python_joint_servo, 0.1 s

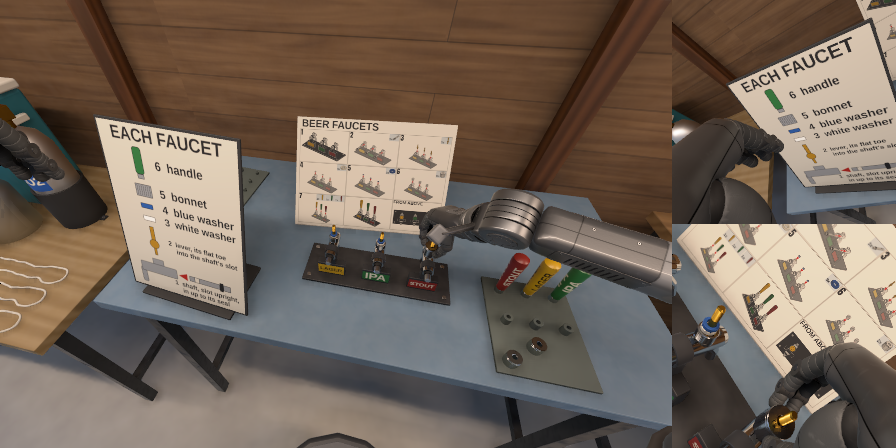R joints 50 71 -61 122 45 -60 51, 440 -287 131, 5 1 -100, 99 10 5, 20, tips 15 30 124, 24 65 125, 6 65 125, -10 43 56, -22 41 51. L joints 88 61 -36 127 86 -115 57, 341 270 423, 0 0 -100, -100 0 0, 96, tips 15 12 123, 21 -106 124, 4 -106 125, -13 -107 122, -28 -104 102. Torso joints 385. Base. Head -9 45. Camera 70 -12 619, 69 -11 -71, -16 -99 0
right.servo_j([0.867, 1.235, -1.062, 2.127, 0.783, -1.052, 0.884])
right.gripper.move(0.020)
right.move_thumb(0.015, 0.030, 0.124)
right.move_index(0.024, 0.065, 0.125)
right.move_middle(0.006, 0.065, 0.125)
right.move_ring(-0.010, 0.043, 0.056)
right.move_little(-0.022, 0.041, 0.051)
left.servo_j([1.539, 1.067, -0.634, 2.223, 1.507, -2.006, 0.996])
left.gripper.move(0.096)
left.move_thumb(0.015, 0.012, 0.123)
left.move_index(0.021, -0.106, 0.124)
left.move_middle(0.004, -0.106, 0.125)
left.move_ring(-0.013, -0.107, 0.122)
left.move_little(-0.028, -0.104, 0.102)
torso.move(0.385)
base.move(0.000, 0.000, 0.000)
head.move(-0.163, 0.794)

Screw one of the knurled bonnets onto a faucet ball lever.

right.servo_j([0.860, 1.061, -1.043, 2.160, 0.544, -1.525, 1.383])
right.gripper.move(0.006)
right.move_thumb(0.017, 0.054, 0.116)
right.move_index(0.022, 0.053, 0.121)
right.move_middle(0.006, 0.055, 0.121)
right.move_ring(-0.010, 0.042, 0.056)
right.move_little(-0.022, 0.042, 0.051)
left.servo_j([1.539, 1.065, -0.635, 2.222, 1.507, -2.006, 0.997])
